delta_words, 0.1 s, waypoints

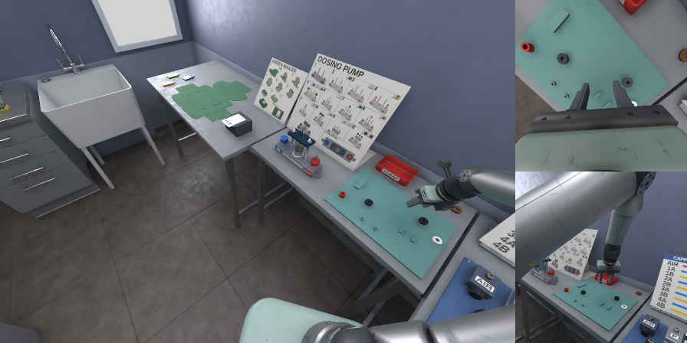R 562 615 406, 0 95 30, 100 0 -1, 44. Base. Camera 729, 0 74 67, 100 0 0

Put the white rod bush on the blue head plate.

R right 52 down 34 near 50 tipaway 1 B500500500
